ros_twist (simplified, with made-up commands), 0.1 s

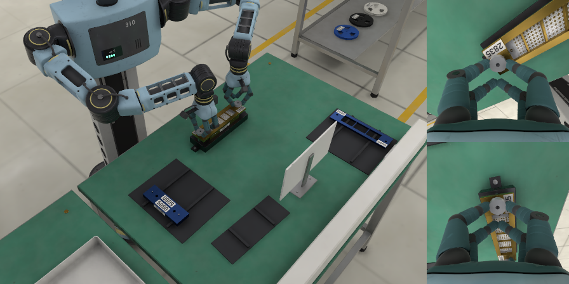R 409 134 71, 0 0 -100, -100 -8 0, 20, tips 18 -18 131, 19 18 131, -19 7 127, -19 -6 127. L 347 314 71, 0 0 -100, -35 -94 0, 20, tips 18 18 131, 19 -19 131, -19 -7 127, -19 5 127. Base. Camera 1260 -401 1108, -56 38 -74, 56 83 0

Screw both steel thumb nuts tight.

right_twist: {linear: {x: 0.036, y: -0.014, z: 0.000}, angular: {x: 0.00, y: 0.00, z: -2.17}}
right_gripper: {position: 0.006}
right_thumb: {thumb_x: 0.000, thumb_y: 0.000, thumb_z: 0.000}
right_index: {index_x: 0.000, index_y: 0.000, index_z: 0.000}
right_middle: {middle_x: 0.000, middle_y: 0.000, middle_z: 0.000}
right_ring: {ring_x: 0.000, ring_y: 0.000, ring_z: 0.000}
left_twist: {linear: {x: 0.033, y: 0.023, z: -0.004}, angular: {x: -0.02, y: 0.01, z: -2.20}}
left_gripper: {position: 0.006}
left_thumb: {thumb_x: 0.000, thumb_y: 0.000, thumb_z: 0.000}
left_index: {index_x: 0.000, index_y: 0.000, index_z: 0.000}
left_middle: {middle_x: 0.000, middle_y: 0.000, middle_z: 0.000}
left_ring: {ring_x: 0.000, ring_y: 0.000, ring_z: 0.000}
cmd_vel: {linear: {x: 0.000, y: 0.000}, angular: {z: 0.00}}
